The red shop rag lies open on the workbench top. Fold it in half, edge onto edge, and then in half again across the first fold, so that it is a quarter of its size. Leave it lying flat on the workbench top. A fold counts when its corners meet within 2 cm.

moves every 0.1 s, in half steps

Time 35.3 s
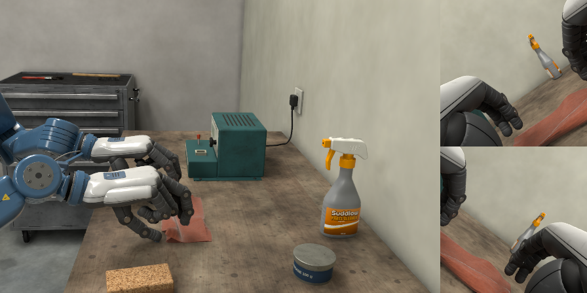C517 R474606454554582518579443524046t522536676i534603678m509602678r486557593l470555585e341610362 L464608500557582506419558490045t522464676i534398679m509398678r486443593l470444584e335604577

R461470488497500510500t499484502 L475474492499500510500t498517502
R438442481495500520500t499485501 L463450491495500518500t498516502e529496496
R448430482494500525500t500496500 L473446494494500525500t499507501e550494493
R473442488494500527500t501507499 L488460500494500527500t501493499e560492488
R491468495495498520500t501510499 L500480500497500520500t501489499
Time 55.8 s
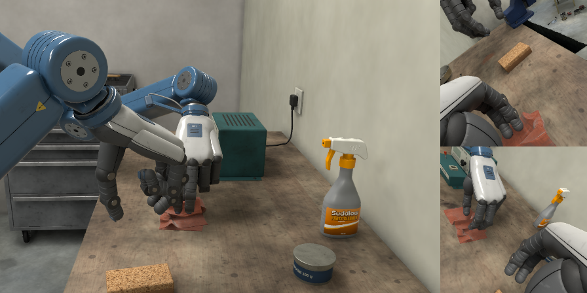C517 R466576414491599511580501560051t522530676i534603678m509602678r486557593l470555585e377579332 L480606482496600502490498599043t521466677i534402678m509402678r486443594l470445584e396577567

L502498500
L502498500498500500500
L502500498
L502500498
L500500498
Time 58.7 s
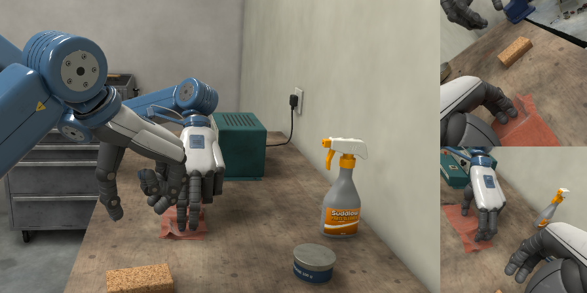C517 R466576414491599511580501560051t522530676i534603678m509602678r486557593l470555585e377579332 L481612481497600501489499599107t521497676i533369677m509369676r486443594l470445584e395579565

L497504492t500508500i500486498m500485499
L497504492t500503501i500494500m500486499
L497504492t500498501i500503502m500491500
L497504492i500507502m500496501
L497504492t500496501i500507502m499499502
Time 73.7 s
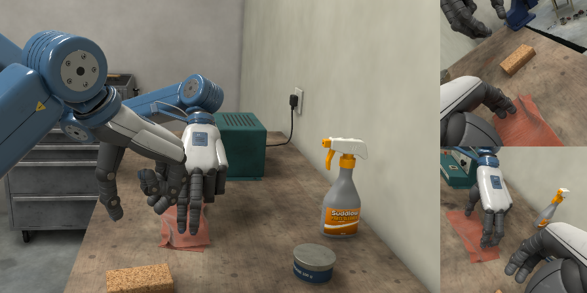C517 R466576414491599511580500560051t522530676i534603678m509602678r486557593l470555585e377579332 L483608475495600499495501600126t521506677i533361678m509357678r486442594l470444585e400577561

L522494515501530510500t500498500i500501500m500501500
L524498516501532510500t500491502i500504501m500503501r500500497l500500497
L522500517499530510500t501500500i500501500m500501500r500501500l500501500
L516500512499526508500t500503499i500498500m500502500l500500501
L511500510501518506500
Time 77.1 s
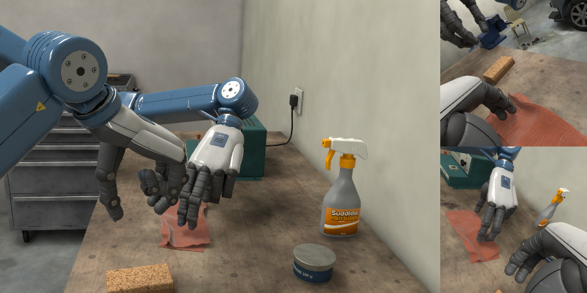C517 R466576414491599511580500560051t522530676i534603678m509602678r486557593l470555585e377579332 L488608479486599500526504597125t522506676i533361678m509360678r486443594l470445585e411566552

L496500497500494500500
L494502497500494500500
L492506497500494500500
L494510497500494500500
L496514497
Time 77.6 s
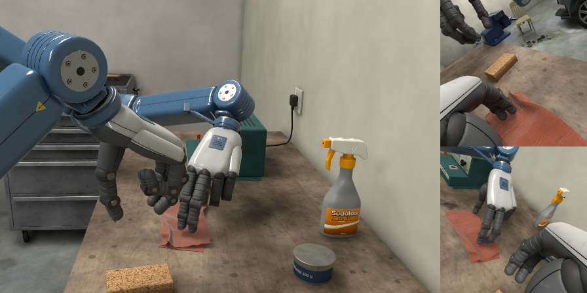C517 R466576414491599511580500560051t522530676i534603678m509602678r486557593l470555585e377579332 L487611479485599499521504598125t522506676i533361678m509360678r486443594l470445585e410568553

L496512497
L496510497
Lt499499500
L496506499
L496504499m500501500
Lt499498501
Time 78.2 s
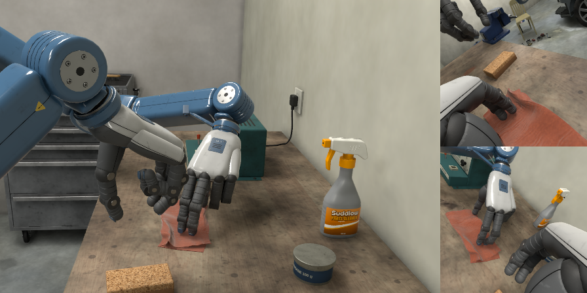C517 R466576414491599511580500560051t522530676i534603678m509602678r486557593l470555585e377579332 L487612479486599500521503598125t522507676i533361678m509361678r486443594l470445585e410569553

hold
hold
hold
Lt499498500
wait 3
L496506499500500500500t499497501
hold
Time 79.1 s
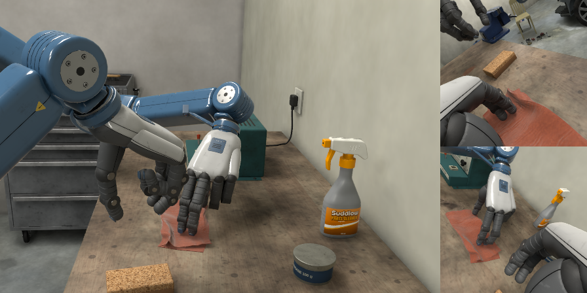C517 R466576414491599511580500560051t522530676i534603678m509602678r486557593l470555585e377579332 L487612479486599501521502598124t521506677i533361678m509361678r486443594l470445585e410569553

L496504499
hold
hold
Lt499498500
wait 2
Lt499503500i500496500m501495500
Lt499507499i500495500m501490500
Lt499510498i500496500m500487500
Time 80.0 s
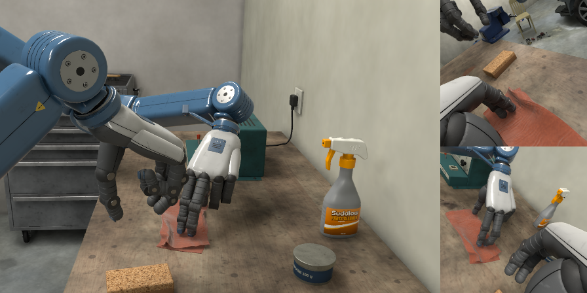C517 R466576414491599511580500560051t522530676i534603678m509602678r486557593l470555585e377579332 L487612479486599501520502598135t521510676i534356678m510353678r486443594l470445585e410569553

Lt500510498i500495499m500490500
L498504500t500507498
Lt501505498m500495499
L496504497m499497499
L496504497t500501499m499498499
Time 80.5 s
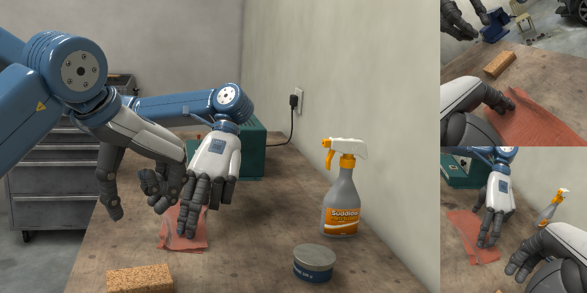C517 R466576414491599511580501560051t522530676i534603678m509602678r486557593l470555585e377579332 L487612479486599500521502598136t521520673i534353678m509346677r486443594l470445585e409569553

Lm499501500
L496504499t501498500m499502500
Lt501497501
Lt501495502m500503501
Lt501494502m500504501
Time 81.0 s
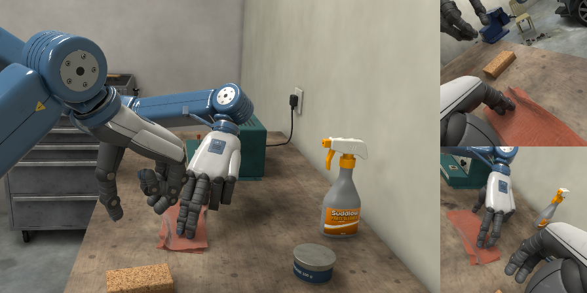C517 R466576414491599511580500560051t522530676i534603678m509602678r486557593l470555585e377579332 L487612479486599500521503598136t521519674i534353678m509347677r486443594l470445585e409569553

Lt501492502
Lm500505501
Lt500494501
Lm500505501
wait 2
Lm499504500
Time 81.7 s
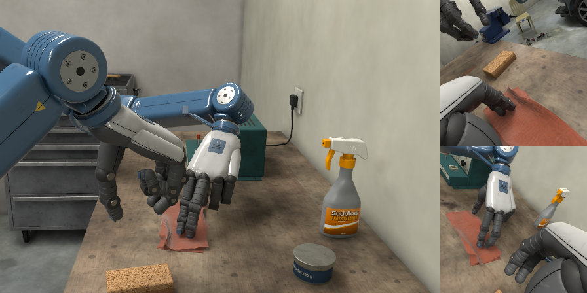C517 R466576414491599511580500560051t522530676i534603678m509602678r486557593l470555585e377579332 L487612479486599500521502598136t523512675i534353678m509350678r486443594l470445585e409569553

Lt499499500m499504500
Lm499504501
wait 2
Lt499498500
Lm500502501
Lt499498501
hold
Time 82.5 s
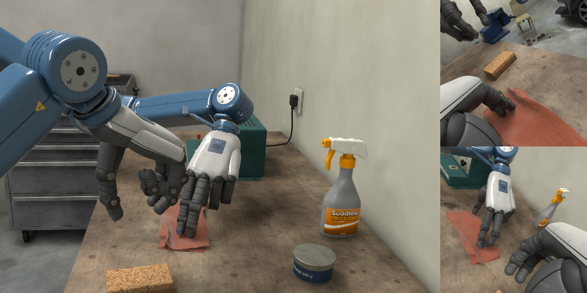C517 R466576414491599511580500560051t522530676i534603678m509602678r486557593l470555585e377579332 L487612479486599500521503598136t522512675i534353678m509352678r486443594l470445585e409569553

Lt498499500
Lm500501500
Lt499498500
Lt499497501
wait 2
Lm500501500
Lt499499500
hold
Lm500500501
hold
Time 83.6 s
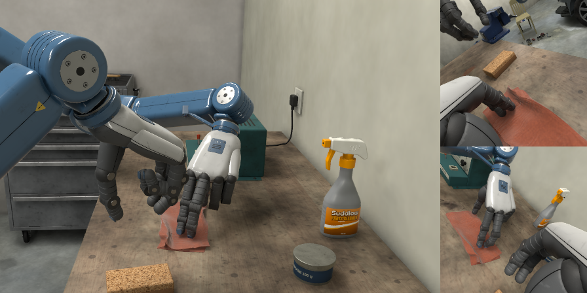C517 R466576414491599511580500560051t522530676i534603678m509602678r486557593l470555585e377579332 L487612479486599500520502598136t522511675i534353678m509351678r486443594l470445585e409569553

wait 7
Lm500500499
hold
hold
hold
hold
Lm500499501
hold
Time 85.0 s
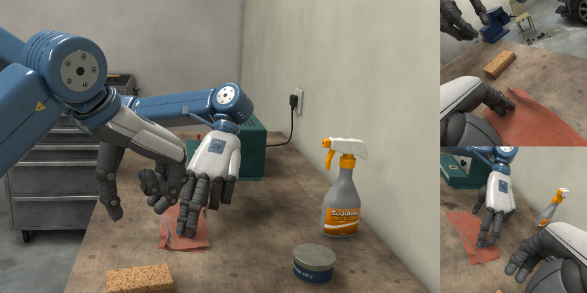C517 R466576414491599511580500560051t522530676i534603678m509602678r486557593l470555585e377579332 L487612479486599501520502598136t522511675i534353678m509351678r486443594l470445585e409569553

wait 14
Lm499500500
hold
hold
hold
hold
hold
hold
hold
hold
Lm500500501
hold
hold
hold
hold
hold
Lm500500499
hold
hold
Lt500499500
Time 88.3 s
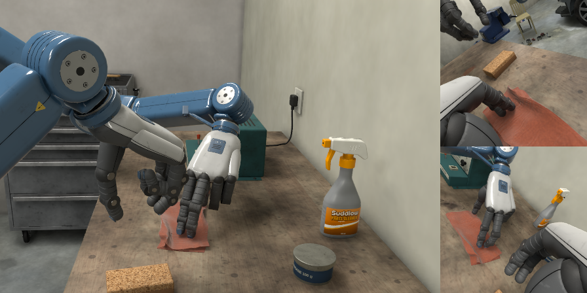C517 R466576414491599511580500560051t522530676i534603678m509602678r486557593l470555585e377579332 L487612479486599501520502598136t522511675i534353678m509351677r486443594l470445585e409569553

hold
Lm500500501
hold
Lt499498501
hold
hold
hold
Lt499499500
hold
hold
Lt499500500
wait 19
Lm500500499
hold
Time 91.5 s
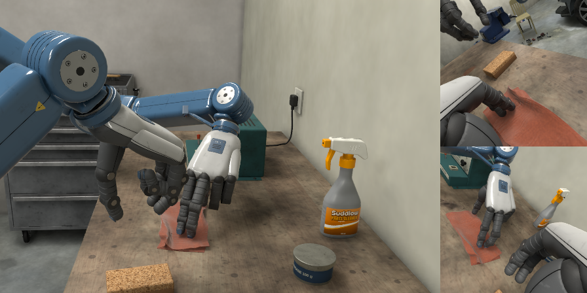C517 R466576414491599511580500560051t522530676i534603678m509602678r486557593l470555585e377579332 L487612479486599500520502598136t522511675i534353678m509351678r486443594l470445585e409569553

hold
hold
Lm500500501
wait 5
Lm499500501
hold
hold
hold
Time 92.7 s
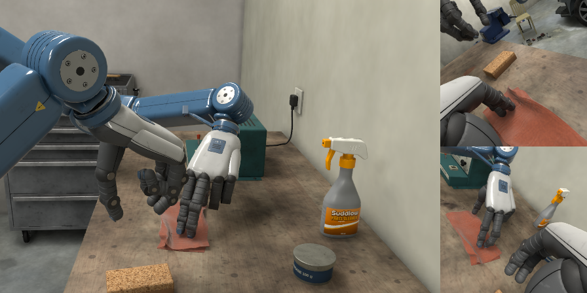C517 R466576414491599511580500560051t522530676i534603678m509602678r486557593l470555585e377579332 L487612479486599500520503598136t522511675i534353678m509351678r486443594l470445585e409569553

Lm500499500
hold
hold
hold
hold
hold
hold
Lm500500499
hold
hold
hold
hold
hold
Lm500500501
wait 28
Lm499499501
hold
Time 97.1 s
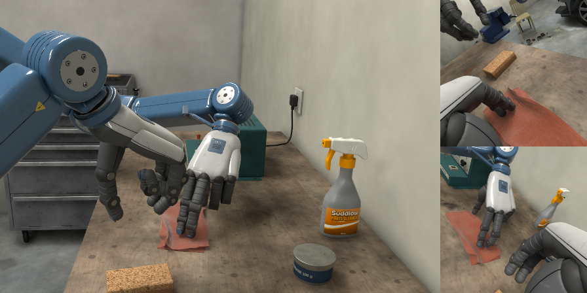C517 R466576414491599511580500560051t522530676i534603678m509602678r486557593l470555585e377579332 L487612479486599500520502598136t522511675i534353678m509351678r486443594l470445585e409569553

Lm499499500
Lt500500499
hold
hold
Lt500499501
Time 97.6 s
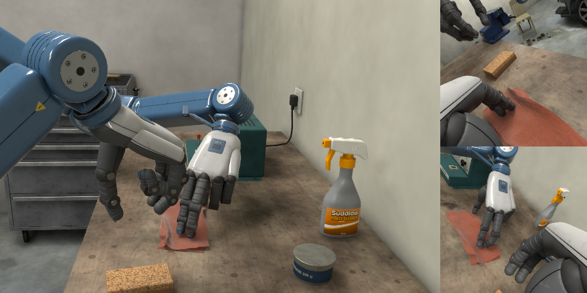C517 R466576414491599511580500560051t522530676i534603678m509602678r486557593l470555585e377579332 L487612479486599500521503598136t522512674i534353678m509350678r486443594l470445585e409569553

Lt500499501m500501500
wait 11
Lm500501501
hold
hold
hold
hold
hold
hold
hold
Lm500501500
hold
hold
hold
Lt500499500
hold
hold
hold
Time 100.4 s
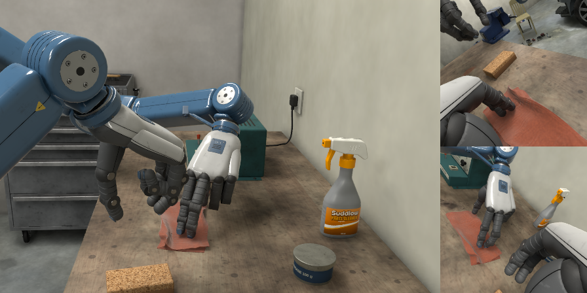C517 R466576414491599511580500560051t522530676i534603678m509602678r486557593l470555585e377579332 L487612479486599500521503598136t522512675i534353678m509351678r486443594l470445585e409569553

hold
hold
hold
hold
hold
hold
hold
Lt501499500
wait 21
Lm500502501
hold
hold
hold
hold
hold
Lm500501500
hold
L498498500500500500500
L498494500
L496488499502500500500
L500474500m500499500
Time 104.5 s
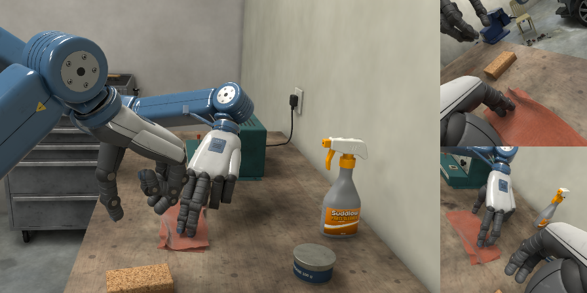C517 R466576414491599511580501560051t522530676i534603678m509602678r486557593l470555585e377579332 L487611479486599500521503598136t523511675i534353678m509352678r486443594l470445585e409569553

L506460501t499503501
L510462501t499504501
L508474499t499503500
L504488501
L500494500
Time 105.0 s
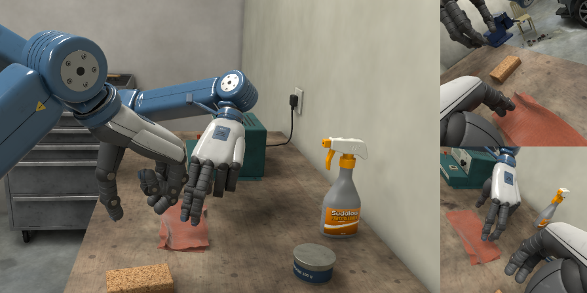C517 R466576414491599511580500560051t522530676i534603678m509602678r486557593l470555585e377579332 L489604479486599501521502598136t522516675i534353678m509351678r486443594l470445585e412565553

hold
hold
R498498500 L496494499500496500500t499494502i500503501m500502500
R502500502 L496490501500488500500t499492502i500505501m500506500
R505502507 L493484503502478498500m500509500
R510502512498500498500 L491480505502468498500i500503499m500504499
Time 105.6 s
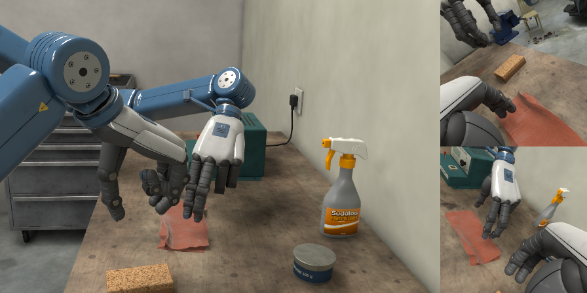C517 R467576415491599511580501560051t522530676i534603678m509602678r486557593l470555585e378579333 L489603480486599500512502599130t521509677i533358679m509357678r486443594l470445585e410567555

R514502516 L491476507502458498500i500503499m500504500
R516506518498500498500 L491474509502452498500i500503500m500503500
R518508519498500500500 L489476508502452498500t501502500i500500501m500502500
R518508519498500500500 L487478508502452498500t501497501i500502501m500503500r500499498l500500498
R519510521498500498500 L489482507500452498500t500501500i500501500m500501500r500499500l501500500
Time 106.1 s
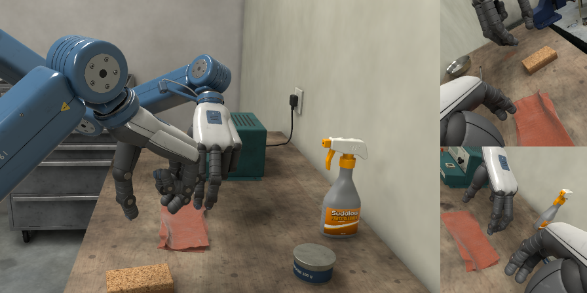C517 R472578420492599509580501560051t522530676i534603678m509602678r486557593l470555585e383579337 L487597482488599498471499596125t522507678i533361679m509361678r486443593l470444584e401573565

R520512519 L487486506500452498500t500500499
R521512521496500497500 L487488506502450498500t500500499r500500501l500500501
R521510521 L489488507504450499500t500501500i500499500m500501500
R523512523497500495500 L487492506502452498500t500495501i500503500m500504500r500500498l500500498
R523514523497500495500 L487496506502452498500t500499500i500500499m500499500r499500500l501500500
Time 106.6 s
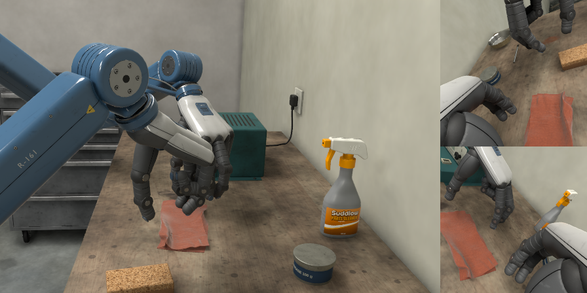C517 R478581426493600506580502560051t522530676i534603678m509602678r486557593l470555585e387579343 L485594484491599494432498574123t521507677i533362679m509363678r486443593l470444584e393579570

R526512528497500495500 L485502508504452499500t500499500i500499500m500501500
R532512531494500497500 L485502508504452499500t500495500i500502500m500502500r500500498l500500498
R535514535495500495500 L484504510505452497500t500500499i501500500m500499500r500500501l500500501
R537516538495500495500 L484506510505452497500r500500501l500500501
R535518535 L482508510504452499500i500498500
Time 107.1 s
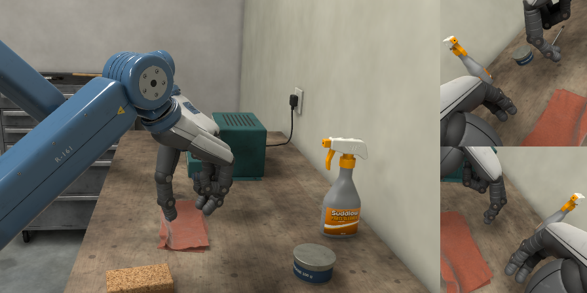C517 R487585434495600501580503561051t522530676i534603678m509602678r486557593l470555585e394579351 L482595487496600493407499537120t522504677i534363678m509363678r486443594l470445585e385586569

R533522535497500495500 L483512506504452499500
R530526531497500495500 L485514504504452499500
R523530523497500495500 L488518502506452499500
R514536514 L492520501506456499500
R507542507 L494524497506460501500
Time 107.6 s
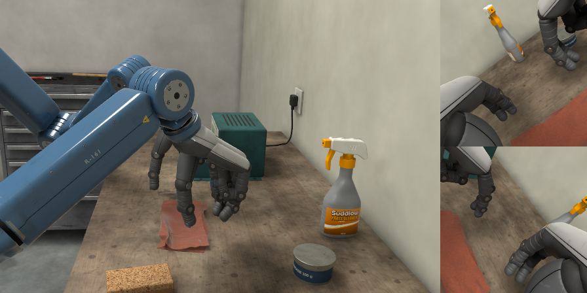C517 R495593442497600498579504561051t522530676i534603678m509602678r486557593l470555585e398579358 L479598489501600494400501494122t522505676i534362678m509362678r486443594l469445585e381592562

R500548500500502498500 L496530497504468501500
R496550497 L497532495504476501500
R496540497 L496528497504484501500
R498524498 L497518495504492501500
L496508497502496500500
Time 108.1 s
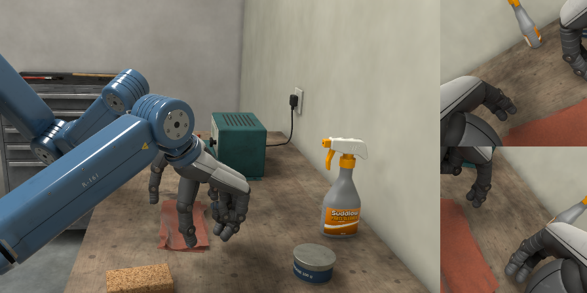C517 R495604442497600498580504560051t522530676i534603678m509602678r486557593l470555585e394583358 L479605489502600496404501474122t522505676i534362678m509362678r486443594l469445585e379596555

L498502498
hold
hold
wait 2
R496506497 L498506498
R496518497 L498520498
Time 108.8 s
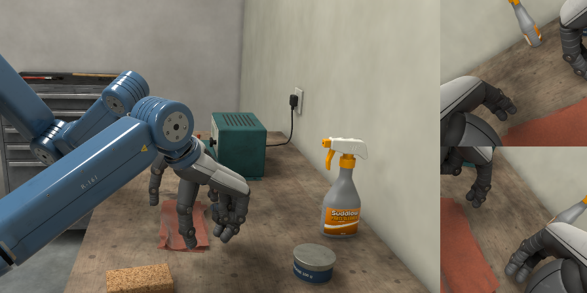C517 R495604442497600498580503560051t522530676i534603678m509602678r486557593l470555585e394583358 L479606489502600497404501473122t522505676i534362678m509362678r486443594l469445585e379596555

R498526498 L496528497
R498524498500498500500 L498524498
R498516498 L498514498
L498508500
R498502498
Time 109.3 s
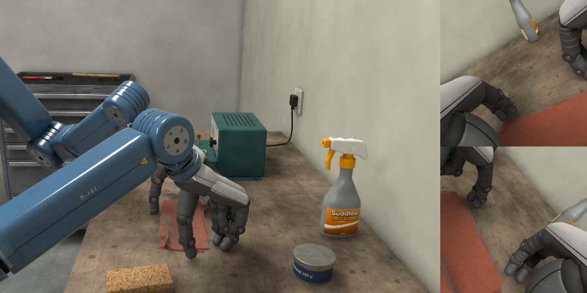C517 R495609442497600498579504561051t522530676i534602678m509602678r486557593l470555585e392584358 L479612489502600497404501473122t522505676i534362678m509362678r486443594l469445585e376597555

L498500498
L498502498
hold
hold
Ri499500500
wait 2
R496500497 Lt500496500i500502499m500504500
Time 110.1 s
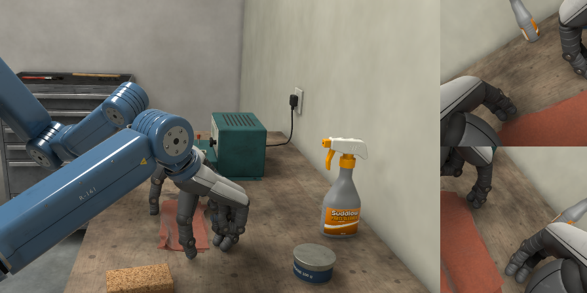C517 R495609442498600498579503561051t522530676i533602678m509602678r486557593l470555585e392584358 L479612489503600497404502473121t522505676i534362678m509362678r486443594l469445585e376598555

R494500497 Lt500492500i500506500m500507500
R493502495 L498500498t500489500i500508500m500511500
R491500495i501499500 Lt500488500i500510500m500512500
R489500494 L498500498t500488500i500511500m500512500
R489500494 L500500498t500489500i500511500m500511500
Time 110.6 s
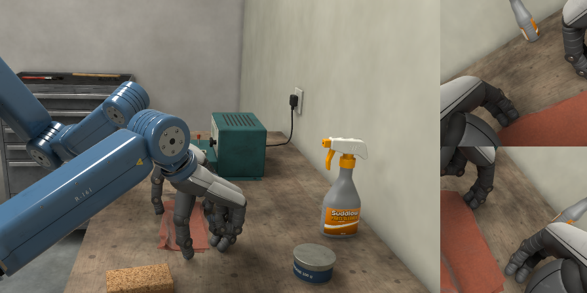C517 R494609442498600498580503561051t522530676i534603678m509602678r486557593l470555585e391585357 L479612489502600497404501473096t522493676i533375678m509375677r486443594l469445585e376597555

R489500494 L502498498500500502500t500494500i500505500m500505500
R491500495 L504498501499500504500t500495500i500504500m500504500
R491500495 L504498501499500504500t500497500r500500499l501500499
R489500494i500498499 L506498501499500504500t500491500i500505500m500505500r500500496l501499497
R489500494 L506500501499500504500t500485500i500508500m500507500l501499496
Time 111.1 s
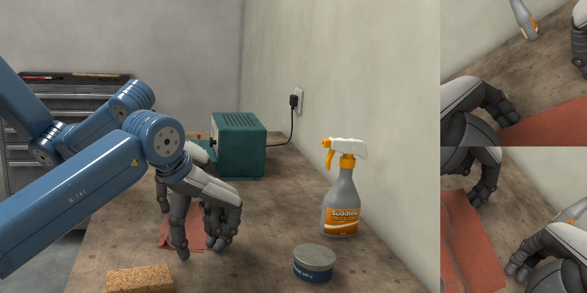C517 R492609440498600498580503560050t522530676i534601678m509602678r486557593l470555585e390585356 L481612489499600496404498473075t522481676i533384678m509385677r486443591l470444583e378597555

R490500497 L506500501499500504500t500489500r500500496l501499496
R492500497i500501501 L504500499499500504500i500505500m500505500r500500496l501499496
R494500497500500500500 L504500499i500504500m500505500r500499496
L502500498r500499496l500499497
R496500497 L500500498t500501500i500502500r500499497l500499497
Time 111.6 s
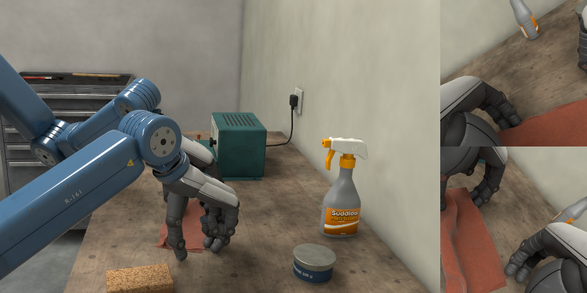C517 R491609440498600498580503560050t522530676i534602678m509602678r486557593l470555585e389586355 L482611490497600496404496473059t522472676i533392678m509392677r486442585l470442577e380596554

Ri500501500 Li500502500m500502501r500499499l500500499
L498500498r500499501l501501502
Lr500500503
Lr500501504l501501503
Lm500501500l500501503
R498500498 Lt500502500i500499500m500499500r500500502
